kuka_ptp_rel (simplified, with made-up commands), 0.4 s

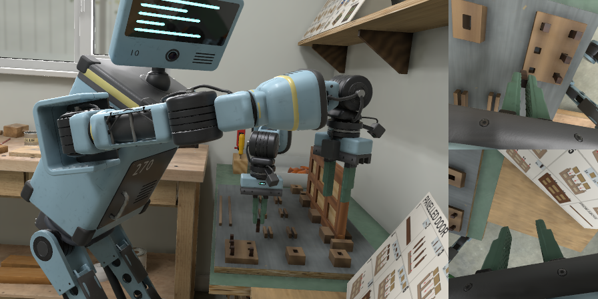R joints 131 18 -89 53 97 -101 -19, 646 -178 271, 0 0 -100, 82 -57 0, 35. L joints 125 17 -102 106 -86 79 18, 436 21 112, 1 0 -100, -94 -35 0, 9. Torso joints 391. Base. Camera 700 -1040 504, -33 93 -18, 94 35 6

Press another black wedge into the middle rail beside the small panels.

R: PTP_REL {A1 -0.03, A2 0.04, A3 0.00, A4 -0.01, A5 0.00, A6 0.02, A7 -0.05}
L: PTP_REL {A1 4.28, A2 13.13, A3 0.40, A4 4.53, A5 3.37, A6 2.66, A7 -9.03}
L: GRIP(0.0)
